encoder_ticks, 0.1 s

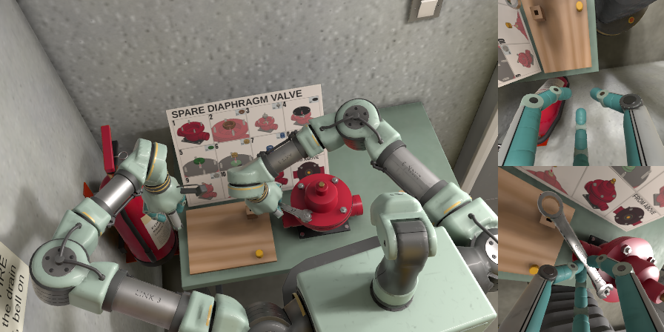R joints 97 -12 -110 85 -124 107 -13, 447 84 127, 18 -30 -94, -28 -93 24, 3, tips 0 -4 145, 16 10 147, -6 3 146. L joints 129 58 -128 113 -103 96 -150, 433 340 250, 0 1 -100, -98 -22 0, 34, tips 0 25 147, 22 -12 146, -21 -12 147. Torso joints 387. Camera -220 238 1307, 57 -9 -82, -29 -95 -10
3151,1910,798,3016,637,3260,1903,3,0,-4,145,16,10,147,-6,3,146,3515,2709,592,3329,881,3136,342,34,0,25,147,22,-12,146,-21,-12,147,387

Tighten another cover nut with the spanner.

3148,1912,798,3001,641,3266,1915,40,0,23,123,-22,-13,113,30,-17,109,3515,2709,592,3329,881,3135,341,34,0,25,147,22,-12,146,-21,-12,147,387
